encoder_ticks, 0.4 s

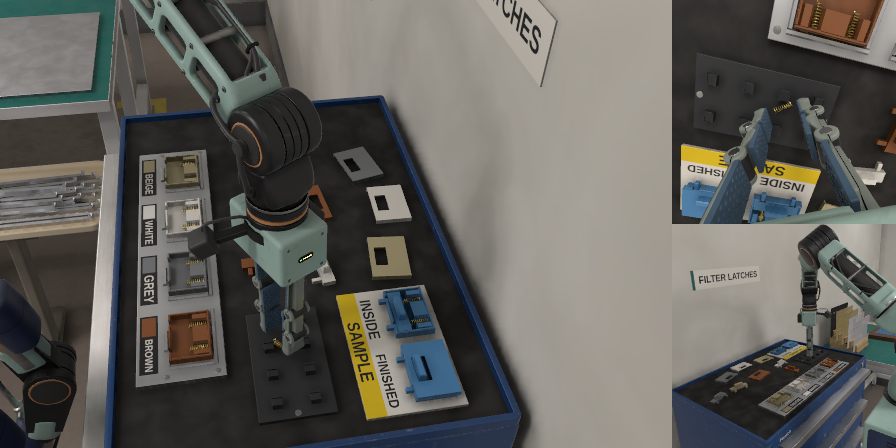R joints -1 49 -48 88 40 62 95, 510 -275 43, 0 0 -100, -47 88 0, 32. Torso joints 433. Camera 454 -837 716, 15 73 -67, 98 -18 2
2034,2607,1498,3045,2501,2750,3129,32,433

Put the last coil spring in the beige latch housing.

2036,2617,1504,3050,2509,2737,3129,32,433
